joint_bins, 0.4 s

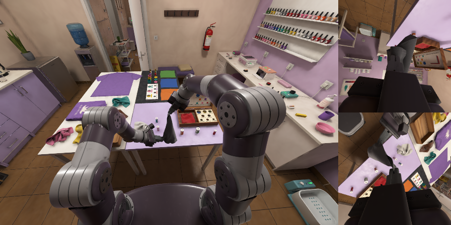R joints -10 15 0 101 25 50 -158, 479 -44 1253, 22 36 -91, 39 82 42, 2. L joints -1 17 48 98 93 48 19, 430 20 1041, 22 -74 -63, 97 26 4, 2. Torso joints 821. Base. Camera 24 -5 1700, 70 -4 -71, -6 -100 0

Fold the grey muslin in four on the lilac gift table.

125 121 130 138 120 112 172 0 121 113 121 138 119 102 133 4 128 128 128 128
